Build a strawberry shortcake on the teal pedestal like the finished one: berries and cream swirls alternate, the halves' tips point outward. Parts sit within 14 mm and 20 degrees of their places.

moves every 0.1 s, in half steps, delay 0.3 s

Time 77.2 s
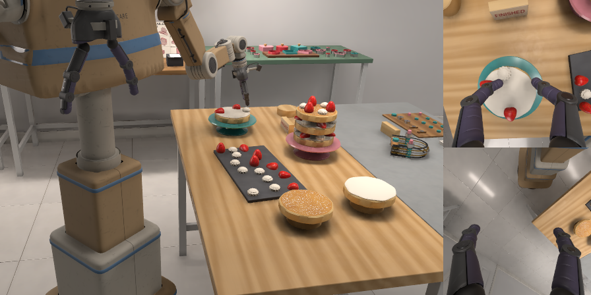C524 R449557429500600500559500581126t500426646i500574647e398482416 L526630672523597510508509401050t500533646i500467647e481587604

L482524380500542512500
L484528382497540520500
L484534380494538525500e452504466
L483540386492534527500e461502480
L483544396492528523500
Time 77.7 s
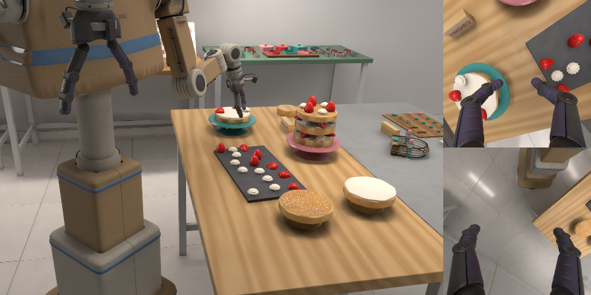C524 R449557429500600500559500581126t500426646i500574647e398482416 L521634638521597509471515405050t500533646i500467647e470592580

L487546411495522519500
L491550442496514514500
L494550473
L497530491496502501500
hold
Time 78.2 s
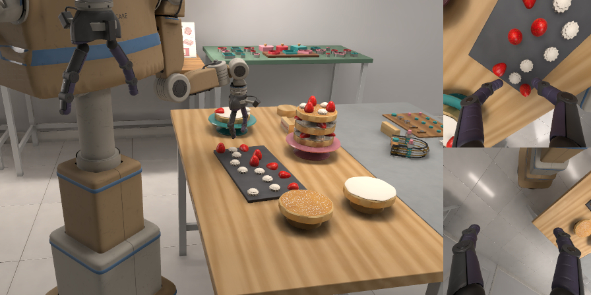C524 R449557429500600500559500581126t500426646i500574647e398482416 L517646610501600502446502416050t500533646i500467647e459593579

L498500500
hold
L498502502t500494500i500505500
L498520502
L498540502t500494500i500505500
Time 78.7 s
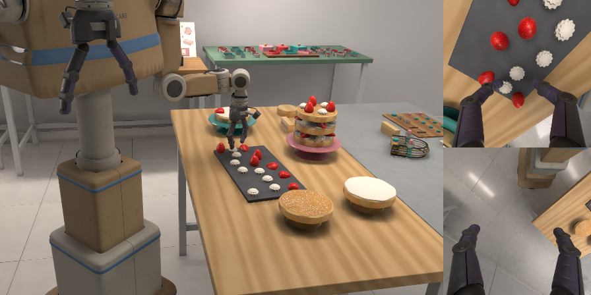C524 R449557429500600500559500581126t500426646i500574647e398482416 L517652608500600500444500417050t500533646i500467647e458593581

L498544502t500494500i500505500
L498534502t500494500i500505500
L498518502t500494500i500505500
L498508500t500494500i500505500
Lt500498499i500502499
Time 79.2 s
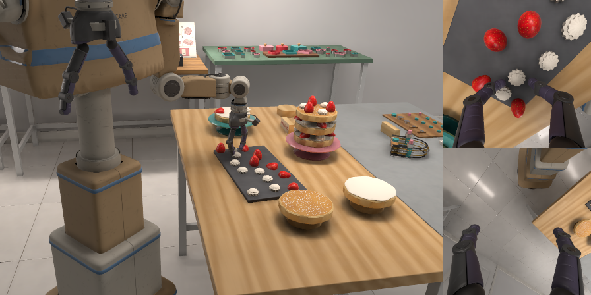C524 R449557429500600500559500581126t500426646i500574647e398482416 L517659608499600500444500417037t500526647i500472647e456593586

Lt500496498i500505498
Li500506498
Lt500497499
Li500505499
hold
L498496502
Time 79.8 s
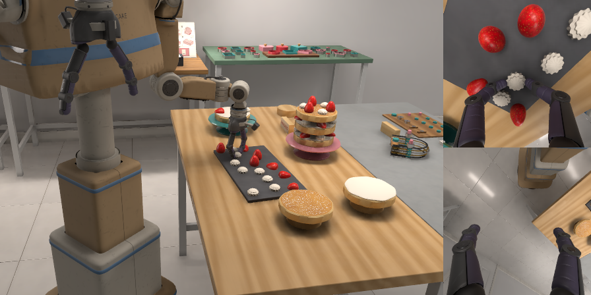C524 R449557429500600500559500581126t500426646i500574647e398482416 L517662608500600500445500417030t500522646i500475646e455593588

L498484502
L500468502
L499452506500496498500
L496440514503492496500
L490432539503486492500
L488430569506478489500
L484438591508468485500e531496484
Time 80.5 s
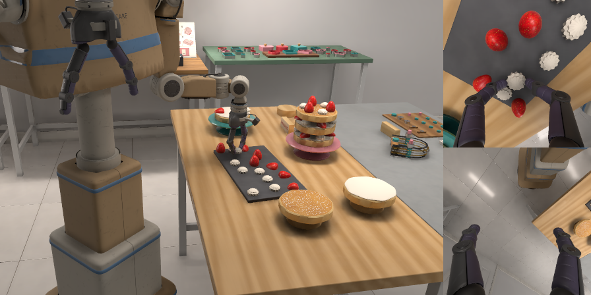C524 R449557429500600500559500581126t500426646i500574647e398482416 L517655609501600500446501416030t500522646i500475646e457593581

L480450604508462485500
L481462614508458487500
L482468621508456489500
L482474619505454493500
L481476623502452498500
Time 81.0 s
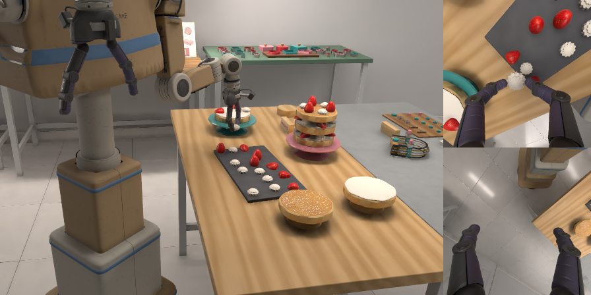C524 R449557429500600500559500581126t500426646i500574647e398481416 L513640627511599506467510406030t500522646i500475646e463592576

L481478625495452503500
L481482623491454507500
L482488621489458508500
L482494619486462510500
L482504608487470508500
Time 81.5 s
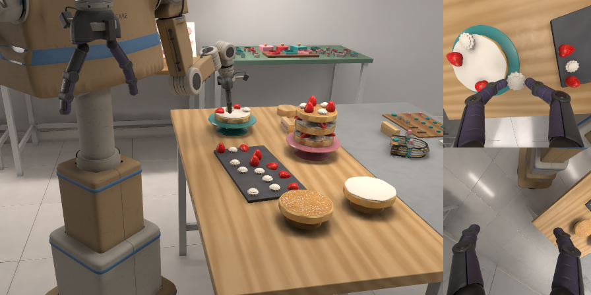C524 R449557429500600500559500581126t500426646i500574647e398482416 L508633663510599512514510402030t500522646i500475646e472590603

L483514597491476507500
L488528565495486503500
L493538535498492502500
L494540511
L496532501
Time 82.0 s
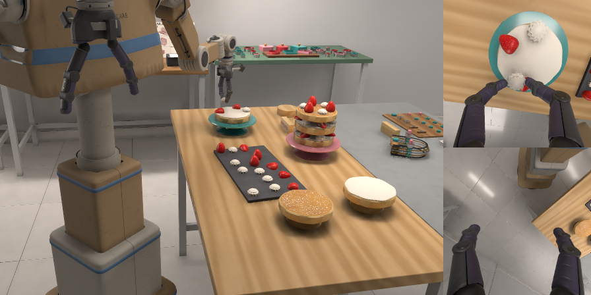C524 R449557429500600500559500581126t500426646i500574647e398482416 L504635692500600501542500409030t500522646i500475646e475575632

L496516499
L496504499
hold
hold
Li500504499
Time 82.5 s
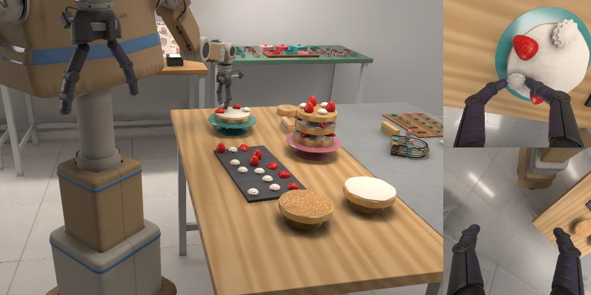C524 R449557429500600500559500581126t500426646i500574647e398482416 L503644695500600500544500410030t500522646i500475646e475572635

Lt500499500i500501500
Lt500501500i500499500
L498496500t500503500i500497500
Lt500505500i500495500
Lt500511500i500491500
Lt500509500i500494500
hold
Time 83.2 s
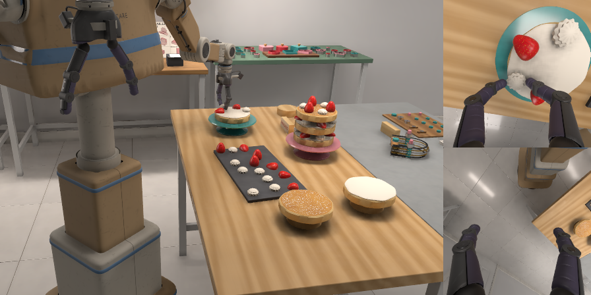C524 R449557429500600500559500581126t500426646i500574647e398482416 L503644695500600500544500410034t500524646i500473646e475573635

hold
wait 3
L498494500
L496480499
L498464498
L504452488500498500500
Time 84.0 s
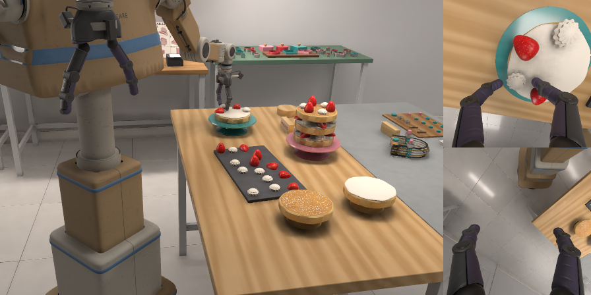C524 R449557429500600500559500581126t500426646i500574647e398482416 L503644695500600500544500410050t500534646i500467646e475573635

L512444474
L531450442502496500500
L552462413504494501500
L560478396504494501500
L562492388504492499500
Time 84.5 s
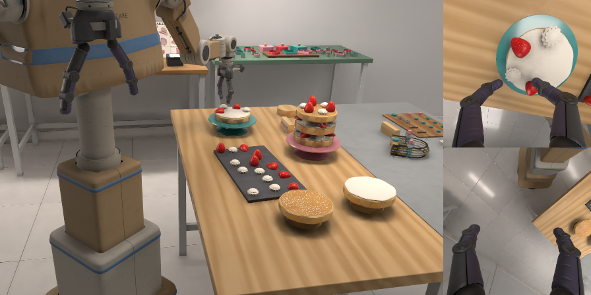C524 R449557429500600500559500581126t500426646i500574647e398482416 L505634692500600500545501411050t500534646i500467646e476575631

L554502385505490497500
L546508382505490495500e491530428
L539512374505490495500
L531512373505490493500
L520516371503490490500
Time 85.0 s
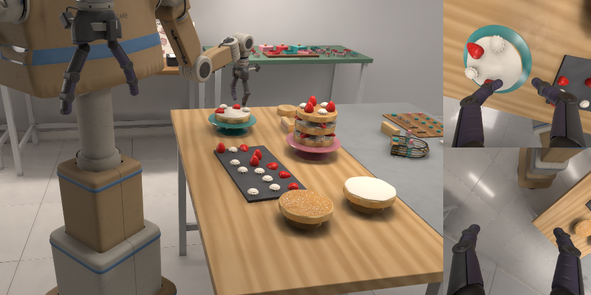C524 R449557429500600500559500581126t500426646i500574647e398482416 L522630662500600507552506415050t500534646i500467646e476588608

L508520370502490490500
L494524370502490490500
L479526373502492490500
L462532377500492490500
L449536385498492490500
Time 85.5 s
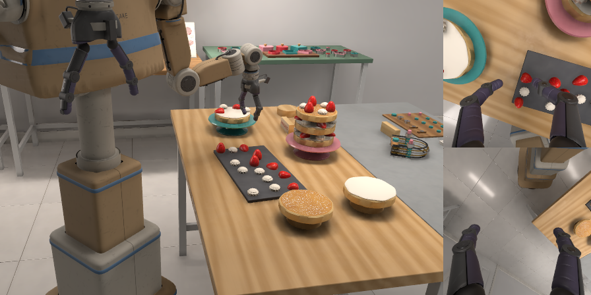C524 R449557429500600500559500581126t500426646i500574647e398481416 L529634631505599512559507420050t500534646i500467646e466592597

L445538399497494491500
L449544411497496493500
L463552440
L480550471496498499500
L490532488
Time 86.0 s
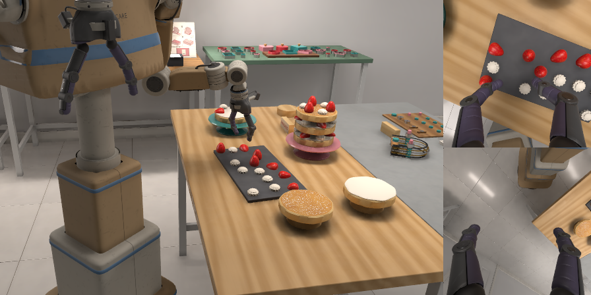C524 R449557429500600500559500581126t500426646i500574647e398481416 L518643597514598515565502424050t500534646i500467646e443590603

L494512497
hold
hold
hold
hold
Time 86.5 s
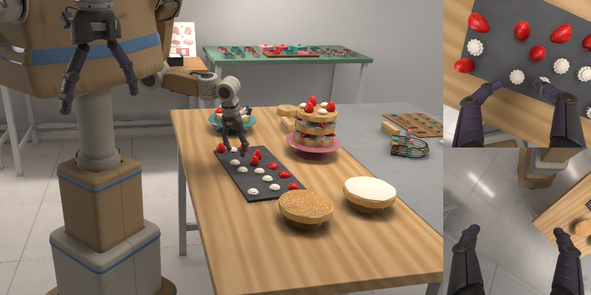C524 R449557429500600500559500581126t500426646i500574647e398482416 L515652591514598514566501425050t500534646i500467646e442590606

L500498502
L499498504
hold
L500498502
hold
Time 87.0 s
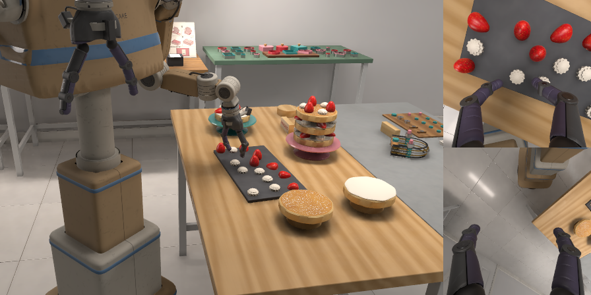C524 R449557429500600500559500581126t500426646i500574647e398481416 L515652591514598513566501425050t500534646i500467646e442590605

hold
L498522500t500495500i500505500
L498544500
L498546502t500495500
L498534502t500494500i500505500e502504490
L498520502t500495500i500505500e500504488
L498508500t500494500e501502496
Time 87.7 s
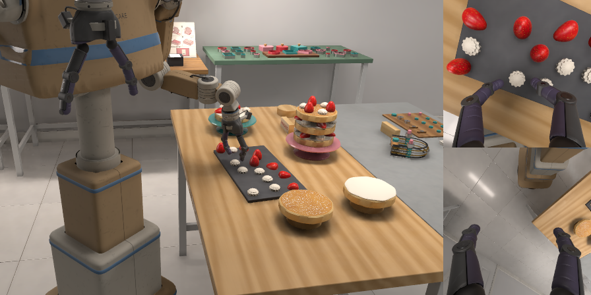C524 R449557429500600500559500581126t500426646i500574647e398482416 L515659591514598514566501425043t500530646i500470646e443590606

Lt500495500i500505500
L497502504500500500500t500495500i500504500
Lt500499500i500501500
Lt500496499i500504499
hold
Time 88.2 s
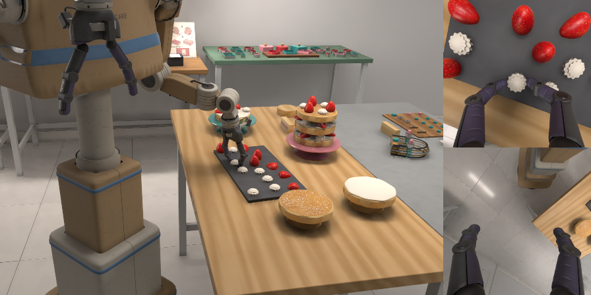C524 R449557429500600500559500581126t500426646i500574647e398482416 L515662591515598513566500425032t500524646i500475647e443590604

Lt500495499i500505499
L497500504
L497486504
L497470504
L499450508500498500500
L497436518500494500500
L493428544500486500500
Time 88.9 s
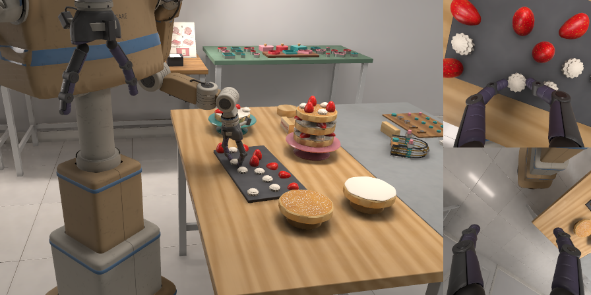C524 R449557429500600500559500581126t500426646i500574647e398482416 L515660591515598513566500425030t500523646i500476647e442590604

L493426574500478500500
L491436598502472500500
L491446612502466500500
L492458620502462500500
L491468624502460502500
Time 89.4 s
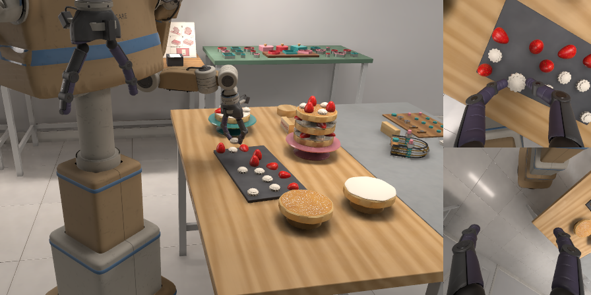C524 R449557429500600500559500581126t500426646i500574647e398482416 L514642606513598515577500436030t500523646i500476647e438590600

L491474628502458502500
L491480628502460500500
L488484630502462500500
L489490628502464500500
L490502622502470500500
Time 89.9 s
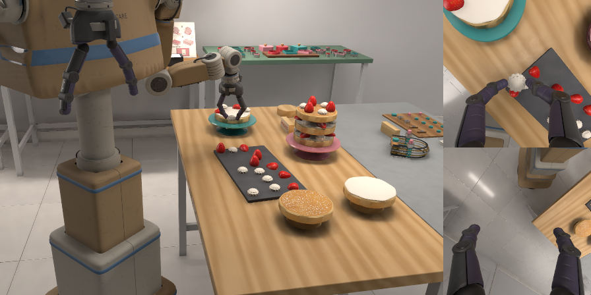C524 R449557429500600500559500581126t500426646i500574647e398482416 L511634639506598518595500468030t500523646i500476647e449592600

L492514606504476501500
L493528574504484501500
L496540542502492500500
L495540517502496500500
L497530506
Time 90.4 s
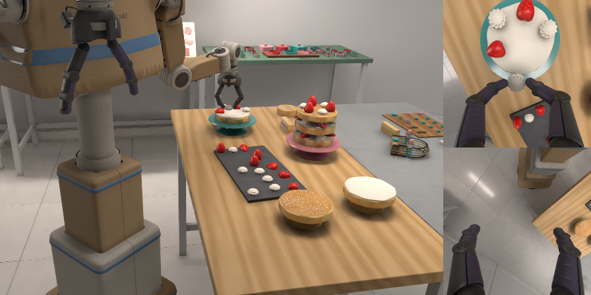C524 R449557429500600500559500581126t500426646i500574647e398482416 L509637667501598519600500492030t500523646i500476647e462590609

L498516500
L498504500
hold
hold
hold
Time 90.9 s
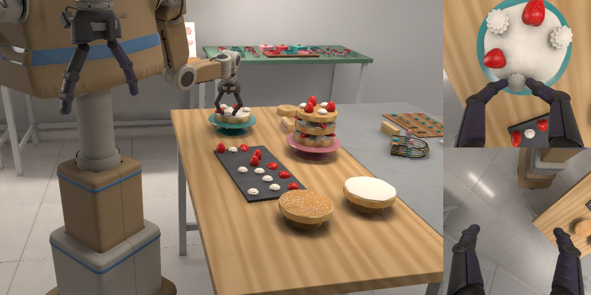C524 R449557429500600500559500581126t500426646i500574647e398482416 L508644670501598520600501494030t500523646i500476647e464590608

hold
L496498499
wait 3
L496496497t500498499i500502499
Lt500501500i500501500
Lt500502500i500498500
Lt500504500i500496500
Lt500511500i500489500
Lt500509500i500492500
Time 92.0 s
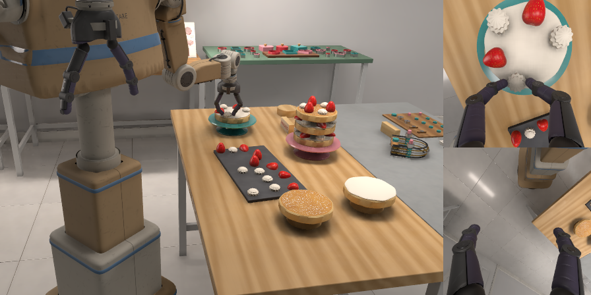C524 R449557429500600500559500581126t500426646i500574647e398482416 L508644670501598520600500494032t500524646i500476647e464590608

Li500495500
hold
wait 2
L498488500
L498474500
L502460500500506500500
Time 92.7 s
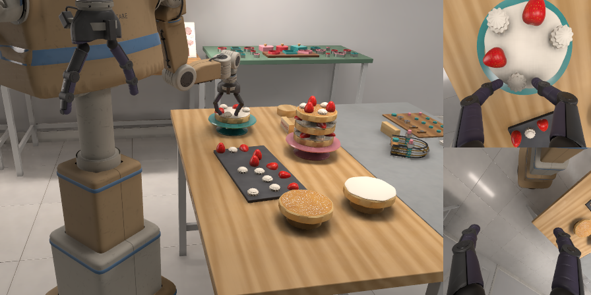C524 R449557429500600500559500581126t500426646i500574647e398482416 L508644670501598520600501494050t500534646i500467647e464590608

L509448497500518502500
L523450493497534506500
L540464490497548508500
L553476486497560510500
L553488484497564510500
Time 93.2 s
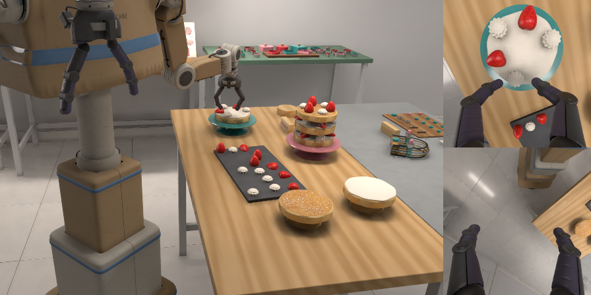C524 R449557429500600500559500581126t500426646i500574647e398482416 L510635669501598520599502484050t500534646i500467647e464589611

L550494487497566510500
L547498487497566510500
L541500486497566508500
L537502483497566506500
L530504476497566506500
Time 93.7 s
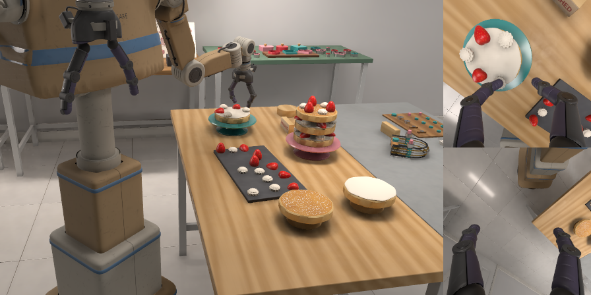C524 R449557429500600500559500581126t500426646i500574647e398482416 L524631666502599515573509433050t500534646i500467647e474587613

L519508468497566508500
L508512463497564508500
L502512460495566505500
L498510459495566505500
L494512459497566506500
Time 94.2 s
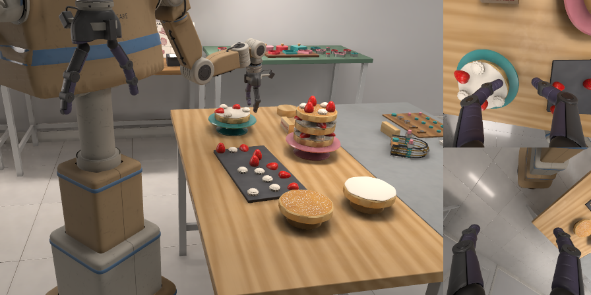C524 R449557429500600500559500581126t500426646i500574647e398482416 L533634659502599511519511402050t500534646i500467647e479586610

L490512460497566506500
L484512461495566505500e503506470
L482512459495566505500
L480512459497566504500
L481514455497566504500
